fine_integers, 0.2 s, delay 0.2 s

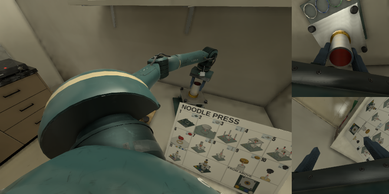R 407 -90 360, 0 0 -100, 0 100 0, 110. L 577 454 185, 0 0 -100, -45 90 0, 49. Base. Head 66 42. Camera 63 77 589, 30 69 -66, 92 -40 0
40683,-9045,35981,19,31406,0,11000,57749,45379,18498,-7174,30527,39,4919,0,0,0,11595,7262

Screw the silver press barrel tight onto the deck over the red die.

40702,-9055,35981,19,31408,1,11000,57755,45402,18497,-7152,30530,40,6019,17,0,1,11592,7263
